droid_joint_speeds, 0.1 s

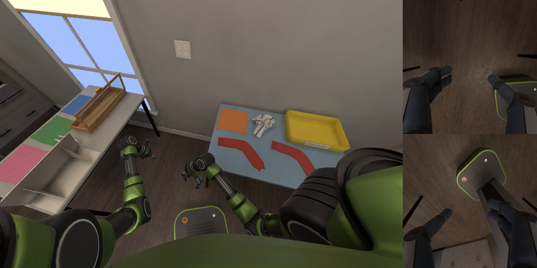R joints -30 -11 108 31 -72 159, 318 21 866, -33 12 -94, -56 -82 10, 66, tips 0 -42 146, 12 41 147, -12 41 147. L joints 14 9 86 27 -102 60, 536 305 852, 21 18 -96, -27 -93 -23, 66, tips 0 42 146, 12 -41 147, -12 -41 147. Torso joints 711. Base. Head -8 56. Camera 104 -9 1705, 55 -8 -83, -14 -99 0

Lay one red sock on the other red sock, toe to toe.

[0.00, 0.00, -0.01, 0.00, 0.00, 0.00, 0.56, 0.000, -0.046, 0.001, 0.000, 0.067, 0.000, 0.000, 0.067, 0.000, 0.30, -0.53, 0.64, 0.52, 0.00, 1.03, 0.60, 0.000, 0.000, 0.000, 0.000, -0.019, 0.000, 0.000, -0.019, 0.000, 0.000, 0.000, 0.000, 0.00, 0.00, 0.00]
